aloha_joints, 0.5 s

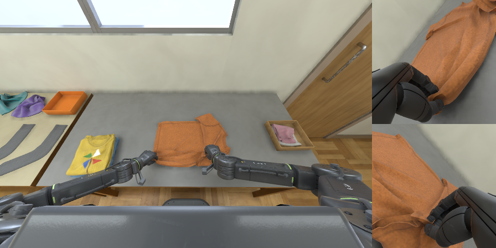R joints 33 49 -87 124 -8 -67 81, 372 -114 861, 10 2 -99, 97 20 11, 0, tips 14 36 102, 17 49 105, 4 48 105, -11 43 103, -23 46 92. L joints 8 59 -63 114 -8 -27 57, 357 176 815, 15 -10 -98, -82 54 -18, 0, tips 14 -37 102, 18 -48 105, 3 -47 105, -11 -42 102, -23 -43 92. Torso joints 831. Base. Head 0 54. Camera 125 0 1491, 58 0 -81, 0 -100 0
[0.139, 1.038, -1.093, 1.997, -0.141, -0.471, 0.990, 0.00, 0.014, -0.037, 0.102, 0.018, -0.048, 0.105, 0.003, -0.047, 0.105, -0.011, -0.042, 0.102, -0.023, -0.043, 0.092, 0.569, 0.858, -1.511, 2.167, -0.133, -1.167, 1.413, 0.00, 0.014, 0.036, 0.102, 0.017, 0.049, 0.105, 0.004, 0.048, 0.105, -0.011, 0.043, 0.103, -0.023, 0.046, 0.092, 0.831, 0.000, 0.000, 0.000, 0.001, 0.951]

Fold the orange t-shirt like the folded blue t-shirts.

[0.168, 1.076, -1.093, 2.068, -0.087, -0.522, 0.982, 0.00, 0.014, -0.047, 0.098, 0.017, -0.038, 0.101, 0.004, -0.043, 0.103, -0.011, -0.043, 0.102, -0.023, -0.043, 0.092, 0.606, 0.962, -1.534, 2.245, -0.133, -1.094, 1.396, 0.00, 0.015, 0.046, 0.098, 0.017, 0.040, 0.102, 0.003, 0.045, 0.103, -0.011, 0.043, 0.103, -0.023, 0.046, 0.092, 0.831, 0.000, 0.000, 0.000, 0.001, 0.951]
